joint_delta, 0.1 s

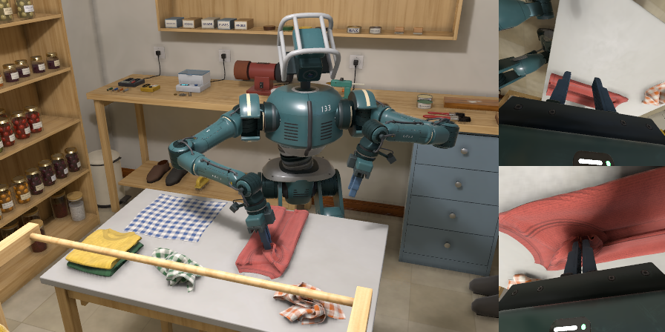R joints 76 49 -84 99 85 -71 -20, 495 -181 831, 11 25 -96, -93 37 -1, 4. L joints 88 43 -77 113 101 -89 -30, 397 102 961, -5 -25 -97, 98 -20 1, 39. Torso joints 327. Base. Camera 1729 -278 1661, -91 3 -41, 5 100 -2

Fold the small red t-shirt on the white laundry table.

R500494500496499499502496 B500500500
